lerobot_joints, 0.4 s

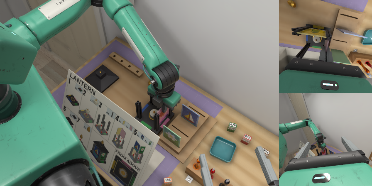R joints -3 44 43 133 -58 72 -30, 394 -330 472, 47 88 -7, 88 -47 1, 110. L joints 90 17 -109 107 -97 71 107, 472 -7 138, 1 -1 -100, 27 -96 1, 2. Torso joints 695. Camera 145 -396 1035, 28 47 -84, 82 -57 -5
{"right_j1.pos": -3.5, "right_j2.pos": 43.7, "right_j3.pos": 43.2, "right_j4.pos": 133.3, "right_j5.pos": -58.5, "right_j6.pos": 71.5, "right_j7.pos": -29.7, "right_grip.pos": 100, "left_j1.pos": 89.8, "left_j2.pos": 16.7, "left_j3.pos": -109.4, "left_j4.pos": 107.4, "left_j5.pos": -96.8, "left_j6.pos": 71.1, "left_j7.pos": 107.4, "left_grip.pos": 2, "t1.pos": 694.8}

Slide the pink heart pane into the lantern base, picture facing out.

{"right_j1.pos": -3.4, "right_j2.pos": 43.8, "right_j3.pos": 43.1, "right_j4.pos": 133.3, "right_j5.pos": -58.5, "right_j6.pos": 71.5, "right_j7.pos": -29.7, "right_grip.pos": 100, "left_j1.pos": 88.4, "left_j2.pos": 16.5, "left_j3.pos": -110.3, "left_j4.pos": 106.6, "left_j5.pos": -98.1, "left_j6.pos": 70.1, "left_j7.pos": 107.2, "left_grip.pos": 0, "t1.pos": 694.7}
